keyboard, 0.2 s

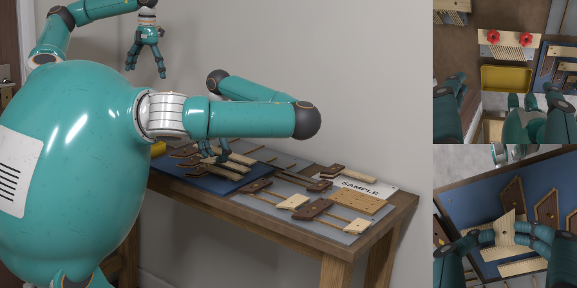R 23 596 1508, -2 100 1, -62 -2 78, 27, tips 0 -23 130, 12 21 131, -12 21 131. L -210 403 1793, 0 100 0, 79 0 -61, 126, tips 0 75 145, 12 -74 147, -12 -74 147. Base. Camera 640, 2 34 94, 100 -5 0

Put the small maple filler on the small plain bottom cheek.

R> a25 s5 q7 x14
